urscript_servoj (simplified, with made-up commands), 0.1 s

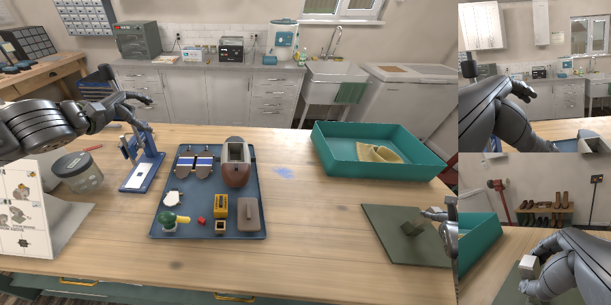R joints 1 30 20 109 1 -67 94, 516 -507 998, 74 6 -67, 8 -100 0, 19, tips 12 20 105, 20 52 105, 6 52 105, -9 36 47, -18 36 43. L joints 50 94 -39 132 50 -36 94, 502 293 1245, 55 -51 -66, -84 -37 -40, 74, tips 13 3 105, 20 -83 105, 5 -84 105, -9 -34 55, -18 -33 50. Torso joints 797. Base. Head 10 41. Camera 136 16 1475, 74 14 -66, 18 -98 0
right: servoj([0.0092, 0.5305, 0.3414, 1.9063, 0.0202, -1.1704, 1.6468])
right: rq_move(194)
right: set_thumb([0.012, 0.020, 0.105])
right: set_index([0.020, 0.052, 0.105])
right: set_middle([0.006, 0.052, 0.105])
right: set_ring([-0.009, 0.036, 0.047])
right: set_little([-0.018, 0.036, 0.043])
left: servoj([0.8767, 1.6450, -0.6778, 2.3022, 0.8678, -0.6335, 1.6366])
left: rq_move(21)
left: set_thumb([0.013, 0.003, 0.105])
left: set_index([0.020, -0.083, 0.105])
left: set_middle([0.005, -0.084, 0.105])
left: set_ring([-0.009, -0.034, 0.055])
left: set_little([-0.018, -0.033, 0.050])
set_torso([0.797])
set_base([0.000, 0.000, 0.0000])
set_head([0.1825, 0.7138])

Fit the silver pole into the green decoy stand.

right: servoj([0.0061, 0.5305, 0.3436, 1.9088, 0.0209, -1.1693, 1.6467])
right: rq_move(152)
right: set_thumb([0.012, 0.013, 0.104])
right: set_index([0.020, 0.061, 0.105])
right: set_middle([0.006, 0.061, 0.105])
right: set_ring([-0.008, 0.034, 0.049])
right: set_little([-0.018, 0.035, 0.046])
left: servoj([0.8494, 1.3738, -0.7598, 2.1404, 0.7633, -0.5218, 1.1679])
left: rq_move(20)
left: set_thumb([0.013, 0.004, 0.105])
left: set_index([0.021, -0.083, 0.105])
left: set_middle([0.005, -0.083, 0.105])
left: set_little([-0.017, -0.032, 0.050])
set_base([0.000, 0.000, 0.0001])
